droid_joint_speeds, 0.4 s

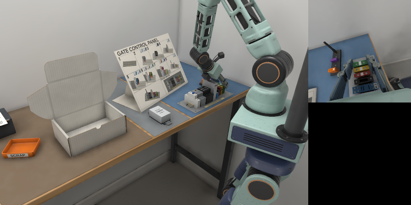R joints 6 35 -17 133 -76 37 -22, 293 -321 57, -20 -68 -70, -96 29 -1, 48. Torso joints 430. Base. Camera -66 886 617, 47 -73 -49, -84 -54 0

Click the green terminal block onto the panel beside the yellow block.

[-0.01, 0.02, 0.01, -0.01, 0.01, 0.02, 0.00, 0.53, 0.000, 0.000, 0.000, 0.000]
